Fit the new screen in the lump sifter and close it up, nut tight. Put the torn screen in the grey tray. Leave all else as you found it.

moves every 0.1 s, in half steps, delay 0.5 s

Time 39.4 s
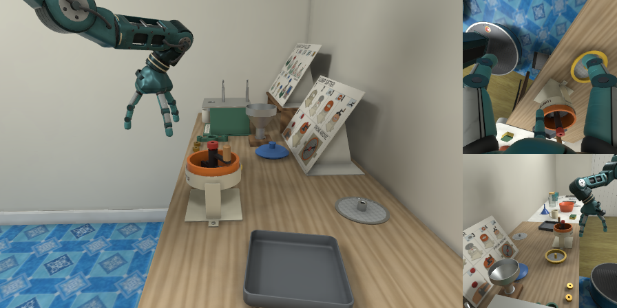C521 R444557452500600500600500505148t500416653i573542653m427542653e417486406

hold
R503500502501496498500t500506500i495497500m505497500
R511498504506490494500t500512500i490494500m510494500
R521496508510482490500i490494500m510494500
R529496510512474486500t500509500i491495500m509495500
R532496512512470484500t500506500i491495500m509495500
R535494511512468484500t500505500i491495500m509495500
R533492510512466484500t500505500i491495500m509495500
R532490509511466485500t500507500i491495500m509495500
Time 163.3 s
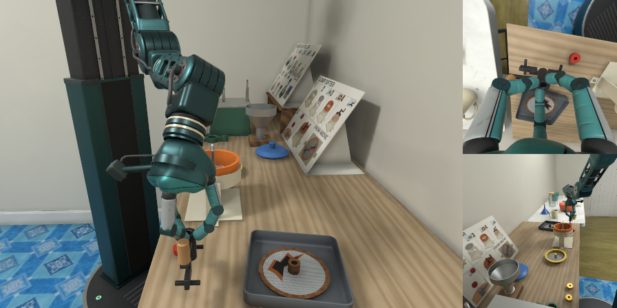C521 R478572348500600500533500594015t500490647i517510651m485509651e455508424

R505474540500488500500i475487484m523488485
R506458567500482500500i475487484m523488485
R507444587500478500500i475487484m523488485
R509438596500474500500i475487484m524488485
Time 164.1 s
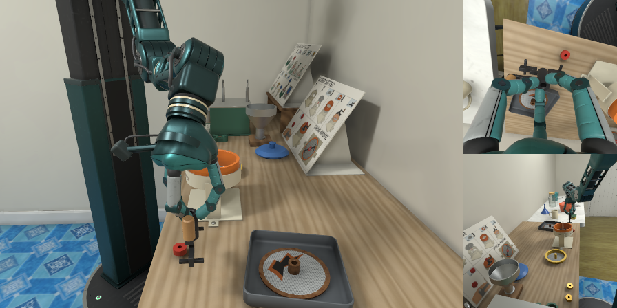C521 R479566356500600500526500597015t500490647i517510651m485509651e453514431

R509442596503474500500i474488484m524489485
R509456602503470500500i474488484m524489485
R510474606503466500500i474488484m524489485
R511494610501464502500i474488484m524489485
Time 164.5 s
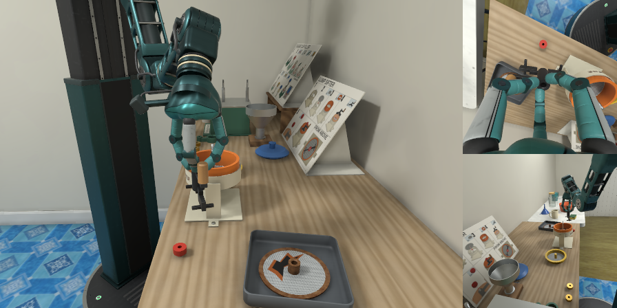C521 R481552376500600499507501600015t500490647i517510651m485509651e450522445

R511508605501466502500i474488484m524489485
R506524570503478500500i474489484m524489485
R503530532503490500500i474489484m524489485
R502522506503496500500i474489484m524490485
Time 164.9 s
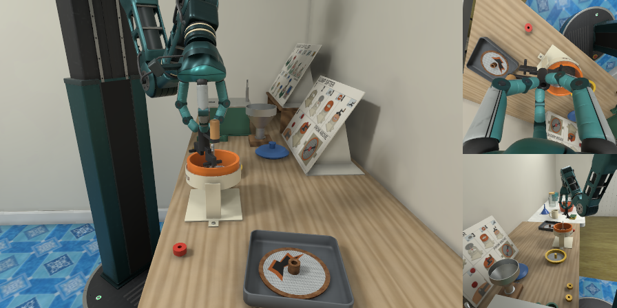C521 R483541397501600499487501599015t500490647i517510651m485509651e448526454

R502508499i474489484m524490485
R502502499i474489484m525490485
Ri474489484m525490484
Ri474489484m525490484
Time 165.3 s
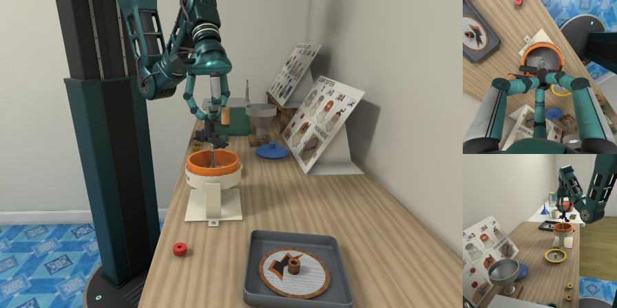C521 R484542417500600499465501594015t500490647i517510651m485509651e442530466

Ri474489484m525490484
R502504499i473489484m525490485
R504510499i473489484m525490485
R506516501i473489484m525490485
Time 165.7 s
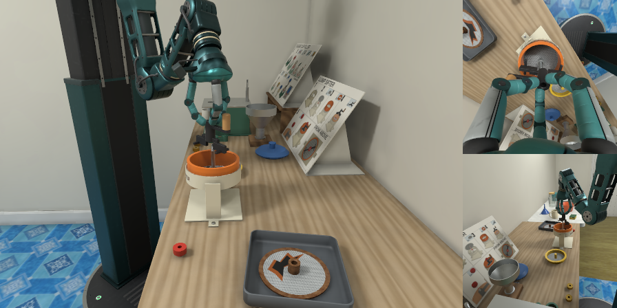C521 R484545418500600500464500593015t500490647i517510651m485509651e440530467

R504520502i473490484m525490485
R503532503i473490484m525490485
R501550502t500505498i473490484m525491485
R500560500i473490484m525491485
